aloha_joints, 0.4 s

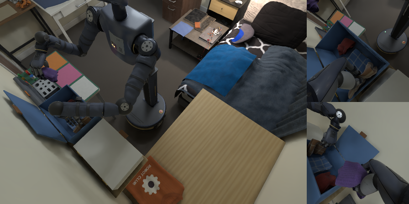R joints 29 23 5 122 49 -91 -8, 541 -217 504, 32 20 -93, 79 49 38, 20, tips 15 29 125, 21 64 126, 4 64 125, -13 59 122, -28 60 109. L joints 70 18 -58 71 70 -101 -55, 590 121 399, 8 46 -88, 15 87 47, 0, tips 16 -38 125, 20 -52 126, 5 -50 126, -12 -47 121, -28 -49 110. Torso joints 940. Base. Camera 518 678 1310, -31 -31 -90, -67 75 -3
[1.222, 0.316, -1.005, 1.231, 1.227, -1.767, -0.960, 0.00, 0.016, -0.038, 0.125, 0.020, -0.052, 0.126, 0.005, -0.050, 0.126, -0.012, -0.047, 0.121, -0.028, -0.049, 0.110, 0.512, 0.394, 0.086, 2.128, 0.857, -1.596, -0.143, 0.21, 0.015, 0.029, 0.125, 0.021, 0.064, 0.126, 0.004, 0.064, 0.125, -0.013, 0.059, 0.122, -0.028, 0.060, 0.109, 0.940, 0.000, 0.000, 0.000]

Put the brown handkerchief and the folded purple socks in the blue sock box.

[1.209, 0.301, -1.014, 1.220, 1.214, -1.749, -0.954, 0.00, 0.019, -0.076, 0.106, 0.019, -0.030, 0.116, 0.005, -0.040, 0.120, -0.012, -0.047, 0.121, -0.028, -0.049, 0.110, 0.512, 0.394, 0.086, 2.128, 0.857, -1.597, -0.143, 0.17, 0.015, 0.031, 0.124, 0.021, 0.061, 0.125, 0.004, 0.063, 0.124, -0.012, 0.059, 0.121, -0.028, 0.060, 0.109, 0.940, 0.000, 0.000, 0.000]
